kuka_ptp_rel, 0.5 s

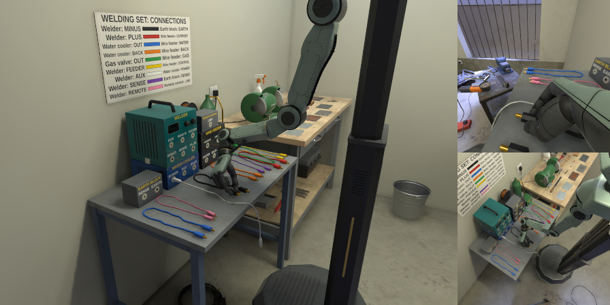R joints 3 8 63 43 -95 -72, 377 136 828, -54 15 -83, 26 97 0, 5, tips 21 37 149, 21 72 150, 8 52 83, -13 48 73. Torso joints 836. Base. Camera -163 1213 1480, 43 -83 -37, -89 -46 0

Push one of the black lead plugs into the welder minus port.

PTP_REL {A1 0.09, A2 -1.58, A3 6.53, A4 0.38, A5 -3.66, A6 3.39}
GRIP(0.0)
SET_thumb({thumb_x -1.9, thumb_y -13.1, thumb_z 9.1})
SET_index({index_x -3.7, index_y 12.9, index_z 9.5})
SET_middle({middle_x 0.1, middle_y 1.4, middle_z -6.4})
SET_ring({ring_x 0.0, ring_y 1.9, ring_z -4.2})
